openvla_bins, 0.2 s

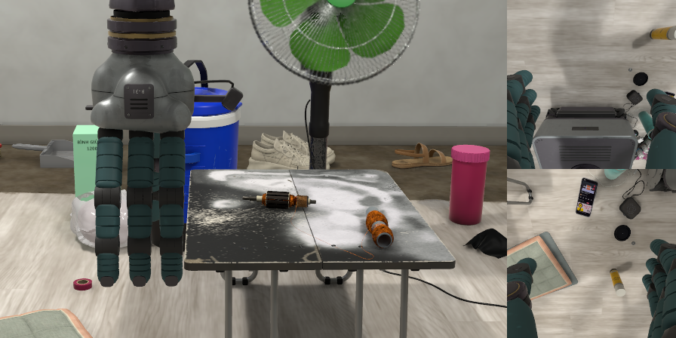R -138 80 1092, -1 97 25, 5 25 -97, 202, tips 0 -119 232, 37 116 235, 0 116 235, -37 116 235. L -292 166 600, -1 97 26, -5 -26 96, 202, tips 0 120 232, 37 -117 234, 0 -117 234, -37 -117 234. Camera 799, 1 -97 -26

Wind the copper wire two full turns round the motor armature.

134 125 135 129 135 130 245 128 135 128 128 121 128 128 121 128 128 121 128 128 128 128 128 128 128 255 128 128 128 128 128 128 128 128 128 128 128 128
